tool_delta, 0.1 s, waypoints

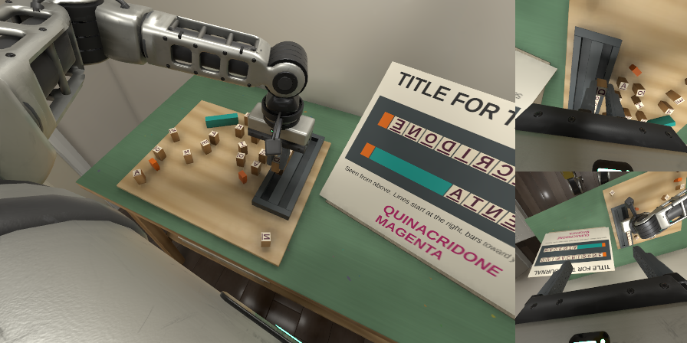R 166 33 250, 0 100 0, -85 0 52, 110. L 41 406 330, 0 100 0, -91 0 42, 17. Base. Head 32 53. Camera 496, 0 80 60, 100 0 0

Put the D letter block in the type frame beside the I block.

R500500500 L495498520501500500493 B500500500 E499496
